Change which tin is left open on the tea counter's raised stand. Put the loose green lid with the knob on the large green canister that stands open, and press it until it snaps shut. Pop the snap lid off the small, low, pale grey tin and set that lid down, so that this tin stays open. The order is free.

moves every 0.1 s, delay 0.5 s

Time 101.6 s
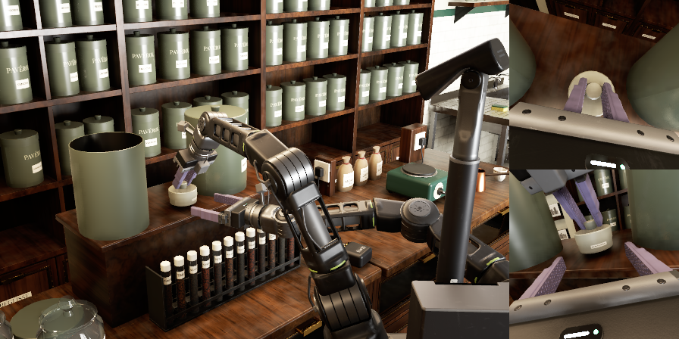C520 R463658617414501550550500586104e605650566 L447647627458579546574500567027e520602523

R496497502
hold
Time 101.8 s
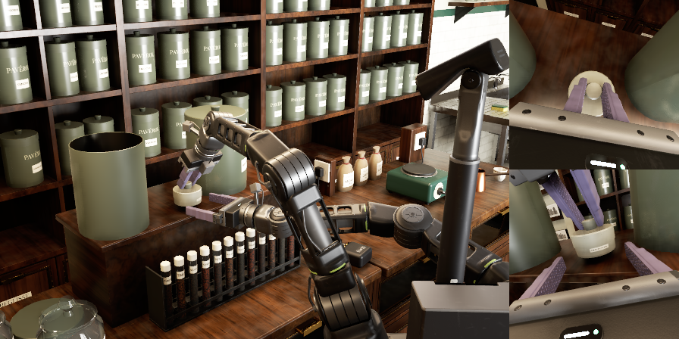C520 R459659619414500551551500586104e600653564 L451647625458579546574500567027e520601520

hold
R502499498500500500460
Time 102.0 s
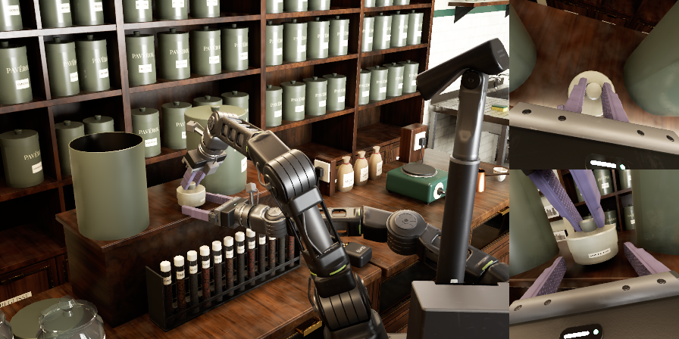C520 R456659621414500551551500586101e596656560 L453646624458579546574500568027e520601517

R502499498500500500460
R502499498500500500460
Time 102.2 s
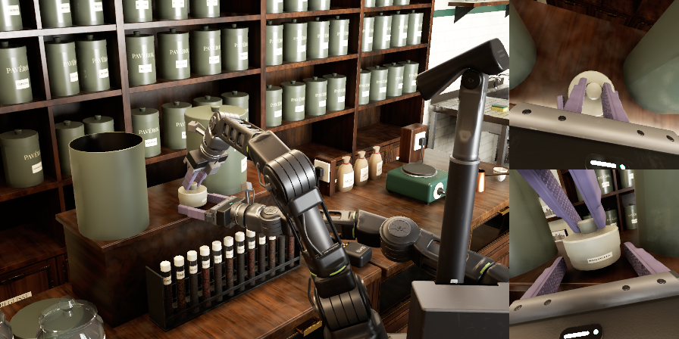C520 R453659622414500551551500586101e591658556 L454647623459579546574500567027e520601516

R502499499500500500460
R502499498500500500460
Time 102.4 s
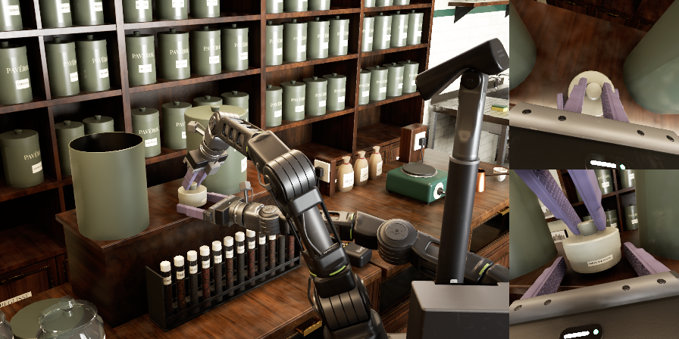C520 R453659622414500551551500586101e590659555 L454647623459579546574500567027e520601517

R501499497500500500460
R501498497501500500490
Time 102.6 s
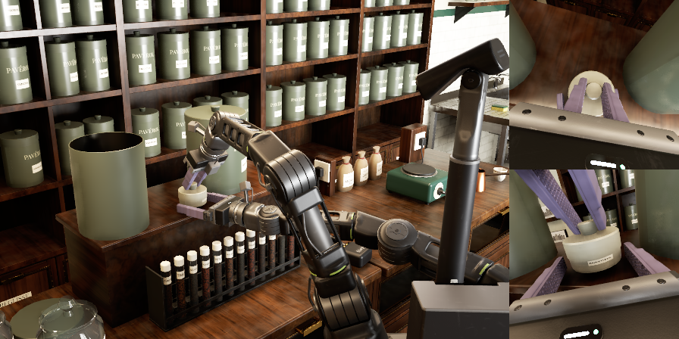C520 R453659622414500551551500586101e590659555 L454647623459579546574500567027e520601517

R501499497501500500490
R501499497500500500490
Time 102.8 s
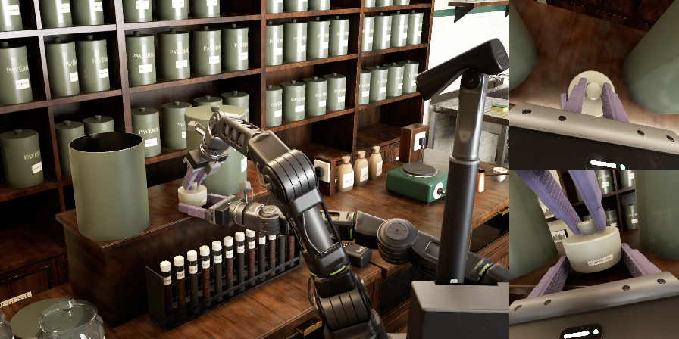C520 R453659622414501551551500586083e590658555 L454647623459579546574500567027e520601517

hold
hold
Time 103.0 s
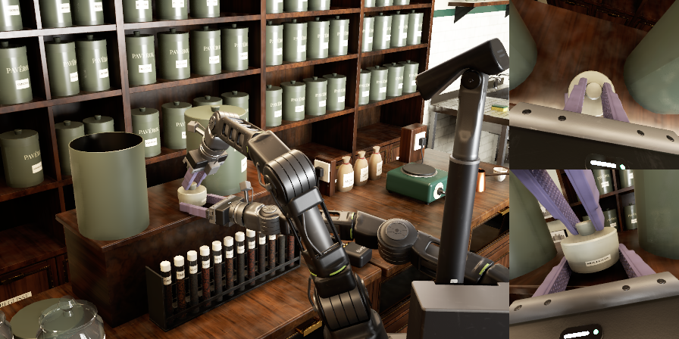C520 R453659623414501551551500586078e590658555 L454647623458579545574500568027e520601516

hold
hold
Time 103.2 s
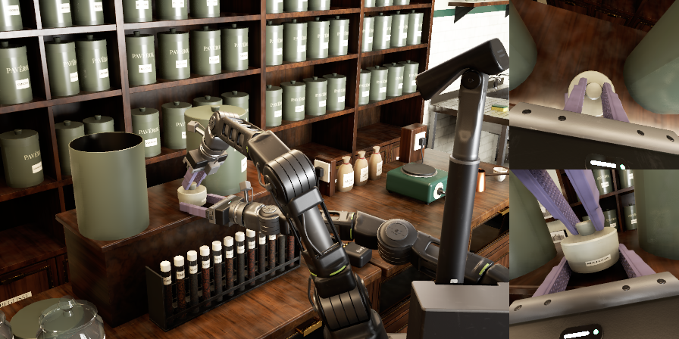C520 R453659623414500551551500586078e590659555 L454646623458579546574500567027e520601516

L503494499
L503488499
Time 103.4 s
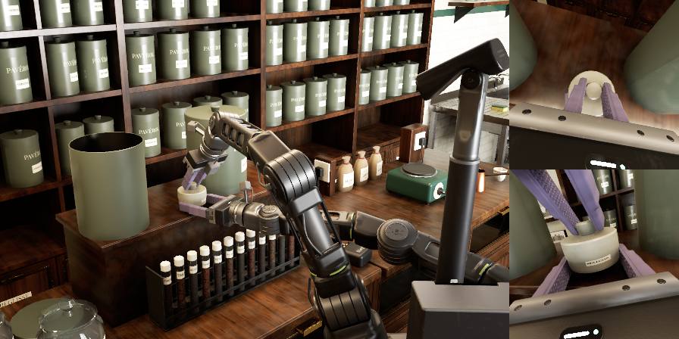C520 R453659623414500551551500586078e590659555 L454646623458579545574500567027e520601516

L503484499
L502482500
L502485499
L501486498
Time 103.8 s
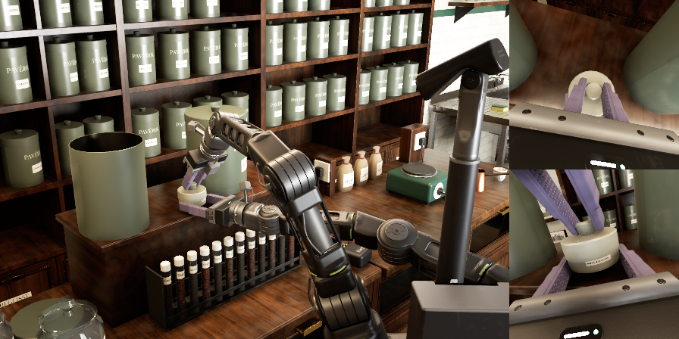C520 R453659623414500551551500586078e590659555 L454646623458579545574500567027e520601517

R503498499 L502486498
L502487498
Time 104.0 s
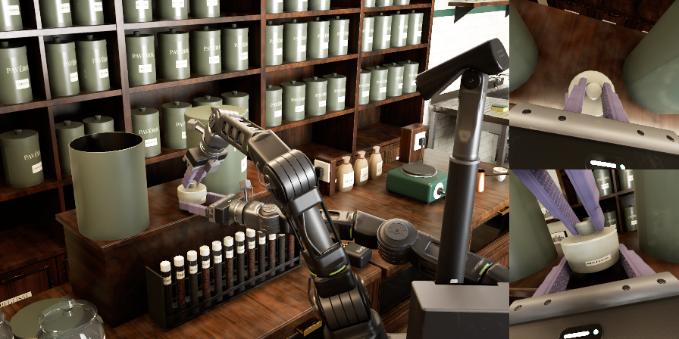C520 R453657623414500551551500586078e590658555 L454645623459579545574500567027e520601517

L501487499
L501489499
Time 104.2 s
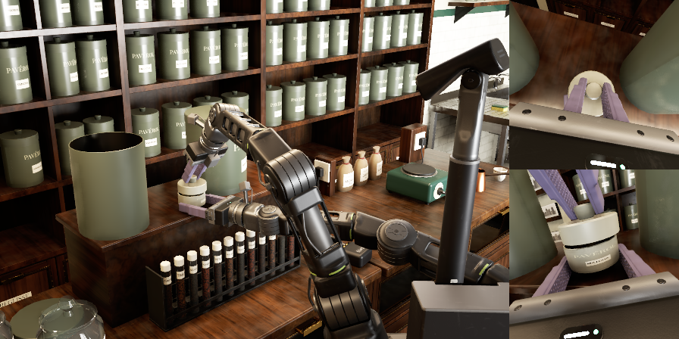C520 R453659622414501551551500586078e590659555 L454640623459579546574500567027e520601517

L501493499
hold
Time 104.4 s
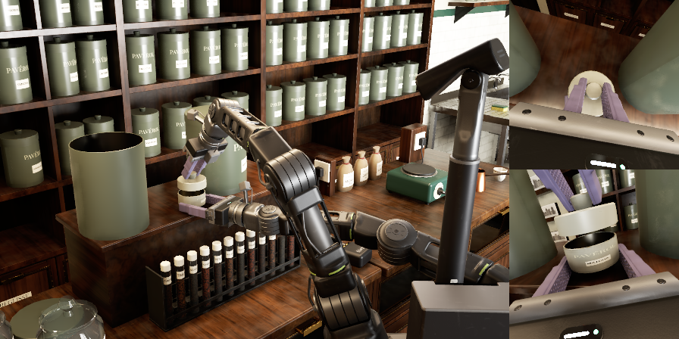C520 R453659622414501551551500586078e590659555 L454637623459579546574500567027e520601518

hold
hold
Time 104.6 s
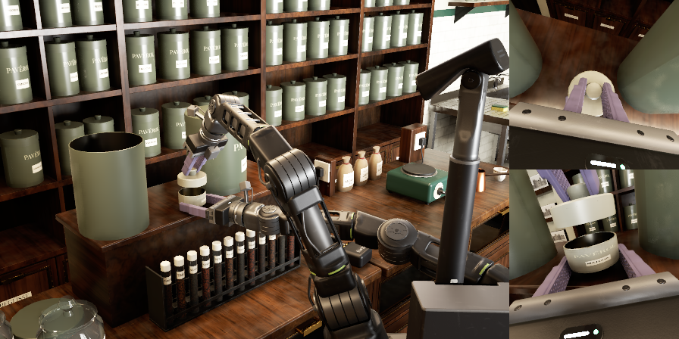C520 R453659622414501551551500586078e590658555 L454635623459579546574500567027e521601518

hold
hold
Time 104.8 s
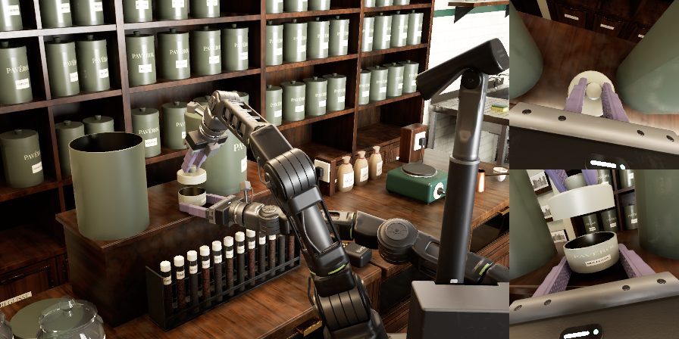C520 R453659622414501551551500586078e590658555 L454633623459579546574500567027e521601519

L501499498
hold
hold
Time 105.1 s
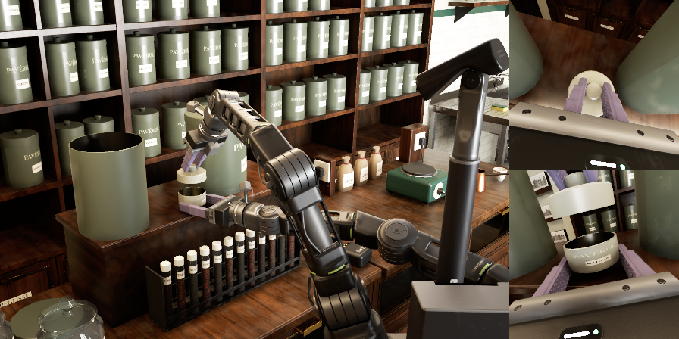C520 R453659622414501551551500586078e590658555 L454633623459579546574500567027e521601520

hold
R500500500 L495500501500499501500
R499502501 L487500503500497501500
R498503501 L479501506500494500500
R499502500500500501524 L473501508500492500500
L470501509500492501500
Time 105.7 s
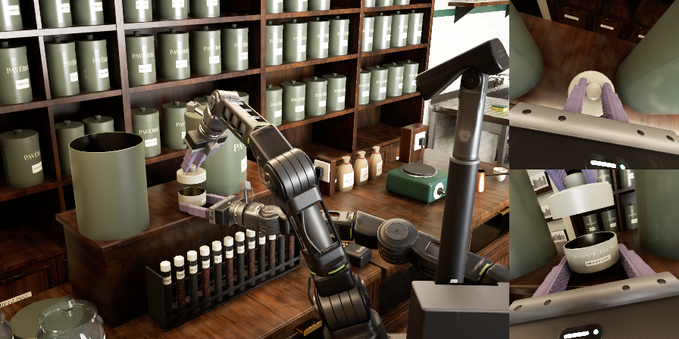C520 R453659622414501551551500586078e590658555 L454633623459579546574500567027e521601519

R502499499 L469501509501492501500
L469501509501492501500
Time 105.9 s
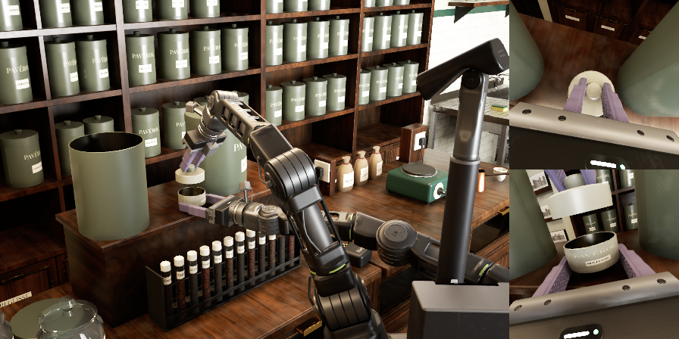C520 R453659623414501551551500586078e589659554 L452633624458579545573500568027e521601520

L469502509501492501500e482528537
R502499498 L474506507500493501500e480529530
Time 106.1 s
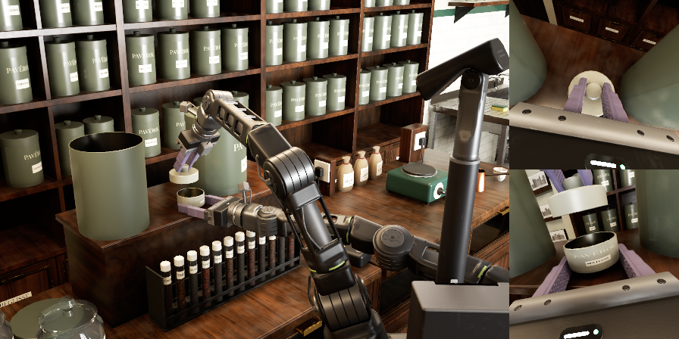C520 R452660623414501551551500586078e587661552 L446634626456579542569500572027e520602525

R503501498 L479511504500494500500e483524521
R509501495500500499500 L487512502501496500500e490512509
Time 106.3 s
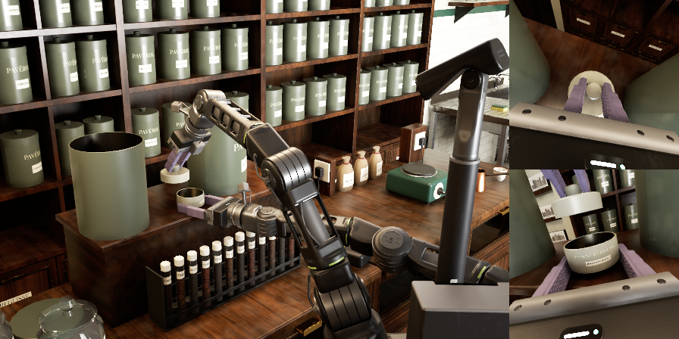C520 R452660624414500551551500586083e587662551 L439634628453579539565500576027e519604533

R515499491500500500500 L494513501e495503499
R522497486 L499513500500499501500e497498494
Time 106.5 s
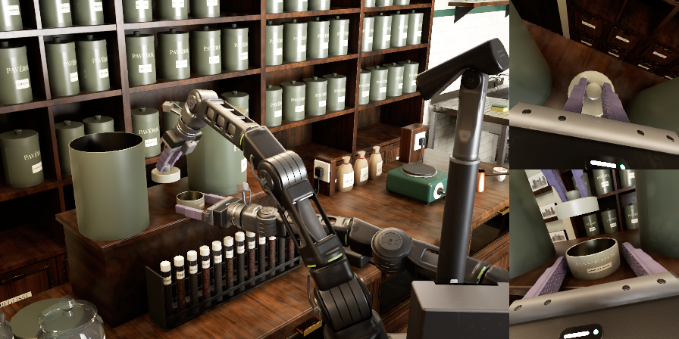C520 R452660624414500551551500586101e586662550 L432635630451579537560500580027e517608541

R529495481 L501516499e498496491
R536493478 L501518498e498495490
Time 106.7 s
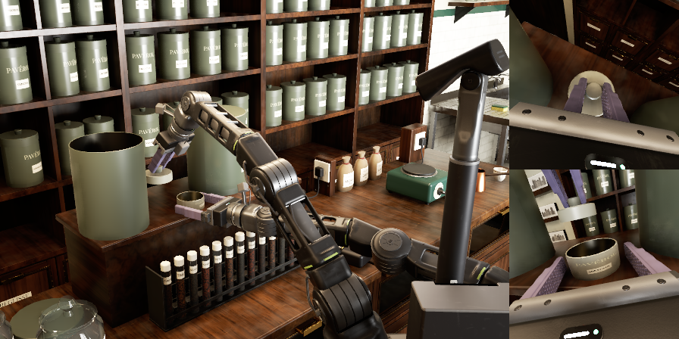C520 R451660624414500551551500586102e586663550 L427637632449579534556500583027e513615548

R540492476500499500500 L501517498e498496491
R542491475 L502515499e498498494
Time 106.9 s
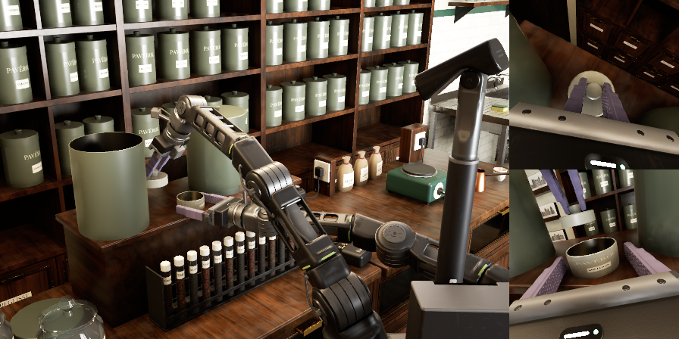C520 R453660623414501552552500586102e589660554 L424641633448579533553500584027e511618551

R545490474e540474510 L502512499
R545490474e540475506 L501509498
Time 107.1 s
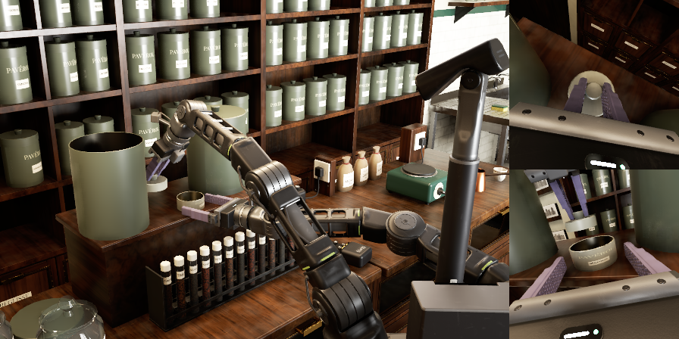C520 R458660620414500551551500586102e597656561 L423644633448579532553500585027e510617549

R542490475 L501506498
R535492479 L501504499
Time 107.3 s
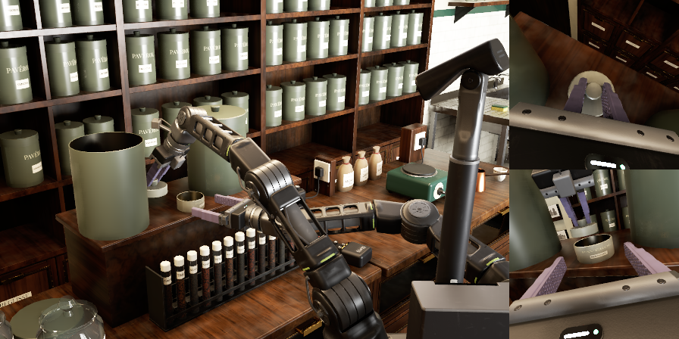C520 R467658615414500551551500586102e607651568 L423648633447579532553500585027e510616547

R525494485
R514496491 L501500499500500500528
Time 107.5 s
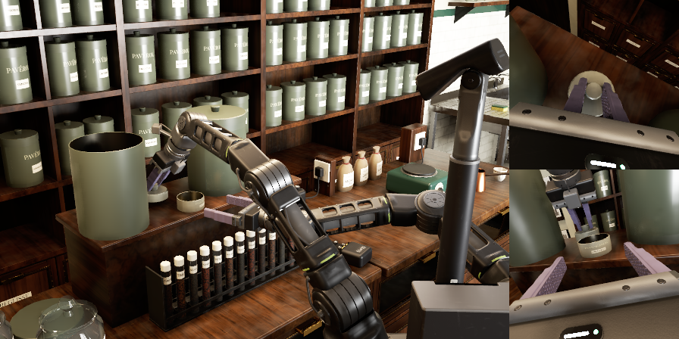C520 R476657609414500551551500586102e616646572 L423652633447579532553500585027e510615545

R506497495
hold
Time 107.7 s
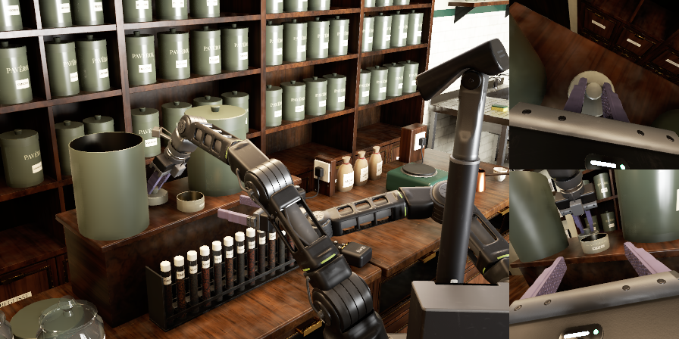C520 R486655604414500551551500586102e626640573 L423654633447579532553500585027e510615544

hold
L502498498
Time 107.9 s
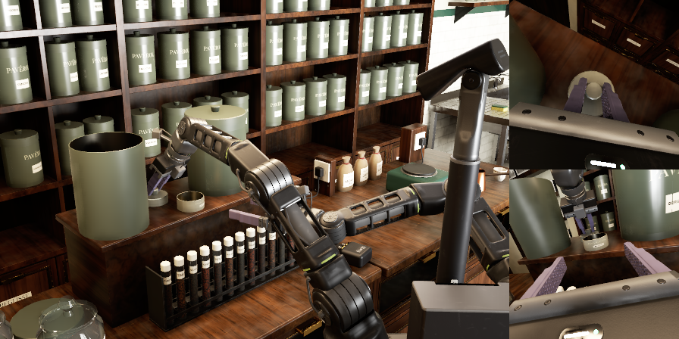C520 R493653600414500551551500586102e633636573 L423655633447579533553500585027e510615544

hold
hold
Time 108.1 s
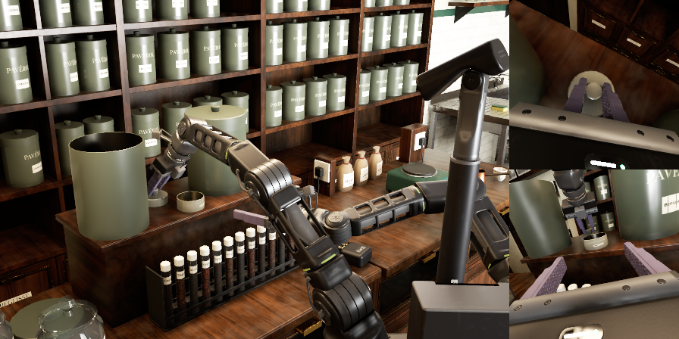C520 R495653598414500551551500586102e636635573 L423655633447579533553500585027e510615544

hold
L501499499
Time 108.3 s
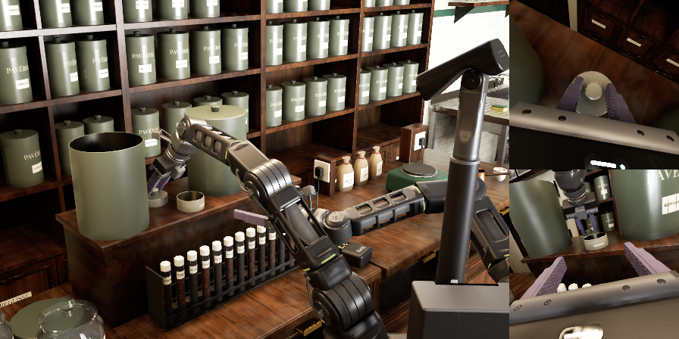C520 R495653598414500551551500586102e636635573 L423655633448579532553500585044e510615544

hold
hold
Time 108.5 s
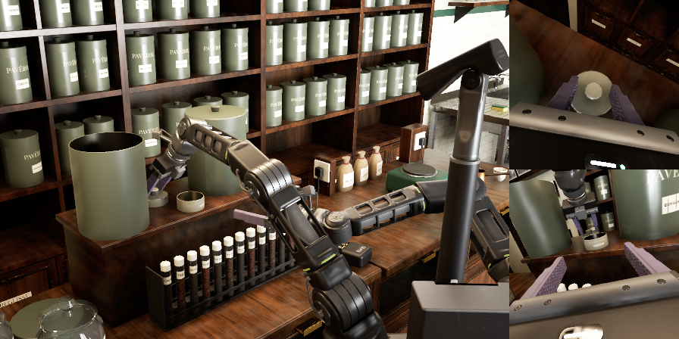C520 R495653598414500551551500586102e636635573 L423655633448579532553500585055e510615544

hold
hold
R501498499
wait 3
L503489497
L505479496
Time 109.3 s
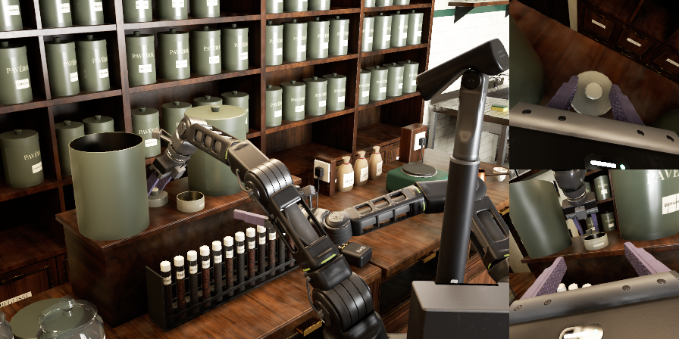C520 R495653598414500551551500586102e636635573 L423655633448579532553500585055e510615544

L507470495500498504500
L510465492499496508500
L517459484498495513500
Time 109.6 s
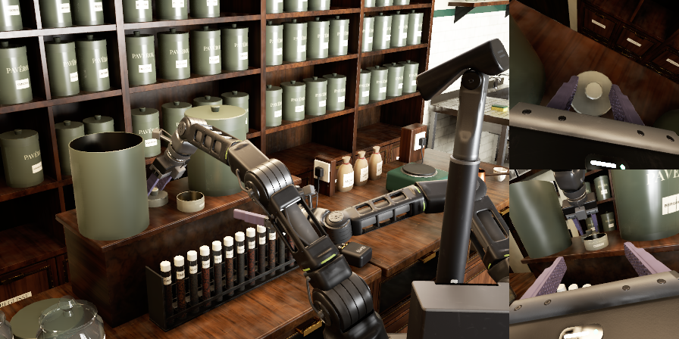C520 R495652598414500551551500586102e636634573 L423655633448579532553500585055e510615544

L523456476498495516500
L527458467499496515500
